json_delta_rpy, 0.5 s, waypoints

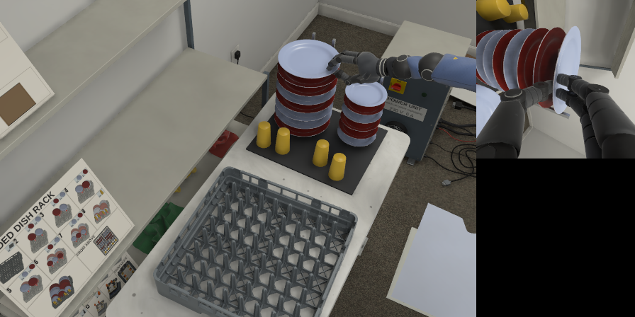R 1008 -658 1076, 88 19 -43, 43 9 90, 0, tips 0 -11 176, 15 10 178, -15 10 178. Base. Camera 168 545 2219, 50 -43 -75, -67 -74 -1

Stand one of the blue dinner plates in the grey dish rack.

{"arm": {"position": {"x": -17.0, "y": -3.1, "z": 32.9}, "rotation": {"roll": -0.3, "pitch": 1.1, "yaw": 0.0}, "thumb": {"thumb_x": 0.0, "thumb_y": 22.5, "thumb_z": -12.5}, "index": {"index_x": 0.0, "index_y": -21.6, "index_z": -10.6}, "middle": {"middle_x": 0.0, "middle_y": -21.5, "middle_z": -10.6}}, "base": {"forward": 0.0, "left": -0.1, "turn_left": 0.0}}
